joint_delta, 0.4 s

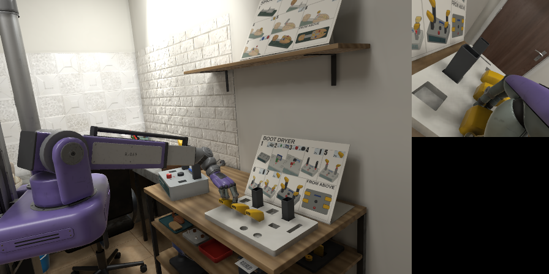R joints -35 74 146 -44 -89 112, 605 220 43, 5 -15 -99, 34 -93 16, 36, tips 15 19 122, 24 69 123, 7 70 123, -8 29 69, -17 30 60. Torso joints 697. Camera 237 -778 529, 27 94 -19, 95 -29 -9

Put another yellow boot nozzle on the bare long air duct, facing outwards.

R482544476497507433485t501517496i499492499m500492498r500500495l500501498
